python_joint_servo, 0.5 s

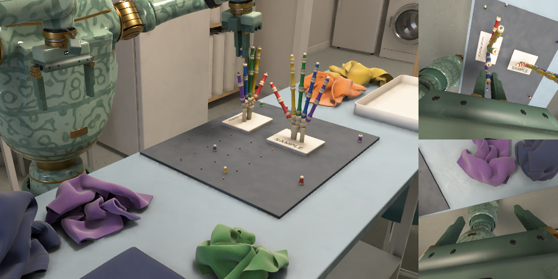R joints 126 44 -89 126 -104 115 -135, 381 -156 1040, 0 0 -100, 0 -100 0, 110. L joints 136 70 -104 109 -131 137 -102, 446 397 1055, 1 12 -99, 100 4 2, 13. Torso joints 242. Base. Camera 1238 -661 1391, -59 68 -43, 75 66 2
right.servo_j([2.191, 0.769, -1.555, 2.202, -1.820, 2.006, -2.357])
right.gripper.move(0.110)
left.servo_j([2.375, 1.224, -1.817, 1.896, -2.284, 2.382, -1.778])
left.gripper.move(0.013)
torso.move(0.242)
base.move(0.000, 0.000, 0.000)

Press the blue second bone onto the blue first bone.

left.servo_j([2.410, 1.238, -1.848, 1.881, -2.319, 2.409, -1.854])
left.gripper.move(0.000)
